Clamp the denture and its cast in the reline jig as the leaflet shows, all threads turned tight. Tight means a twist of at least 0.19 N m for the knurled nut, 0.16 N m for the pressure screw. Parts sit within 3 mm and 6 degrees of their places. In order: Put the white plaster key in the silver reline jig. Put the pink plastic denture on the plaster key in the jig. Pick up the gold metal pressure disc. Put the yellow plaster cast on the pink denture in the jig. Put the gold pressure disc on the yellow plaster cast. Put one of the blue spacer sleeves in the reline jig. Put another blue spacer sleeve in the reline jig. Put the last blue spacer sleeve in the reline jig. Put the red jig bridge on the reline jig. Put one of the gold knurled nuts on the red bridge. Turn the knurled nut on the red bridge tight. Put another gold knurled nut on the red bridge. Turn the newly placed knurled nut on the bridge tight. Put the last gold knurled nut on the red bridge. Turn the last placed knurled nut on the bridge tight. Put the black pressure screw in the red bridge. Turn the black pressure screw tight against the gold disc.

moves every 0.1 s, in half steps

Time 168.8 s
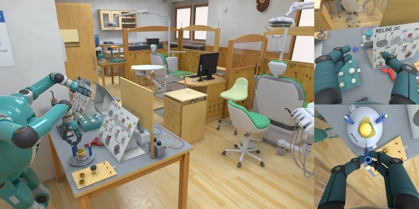C520 R377662533506600502600494504005t500488645i512513646m488508646e358612459 L373622647580557516523495403073t500546645i512455647m488456647e287604700

R500512502
R500500500
Rt500512495i500486494m500495498
hold
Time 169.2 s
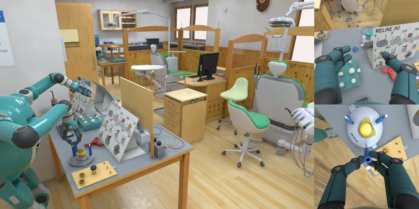C520 R377662533506600502600494504005t500488645i512513646m488508646e358612459 L373622647580557516523495403073t500546645i512455647m488456647e287604700

hold
hold
hold
R501488496
R501476492
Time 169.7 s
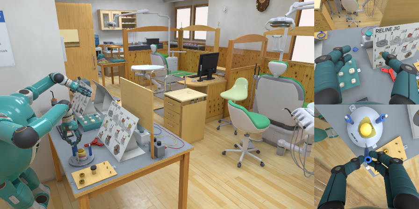C520 R376662533506600502600494504005t500488645i512513646m488508646e358612459 L373622647580557516523495403073t500546645i512455647m488456647e287604700

R500474488
R499484486
R501492492
hold
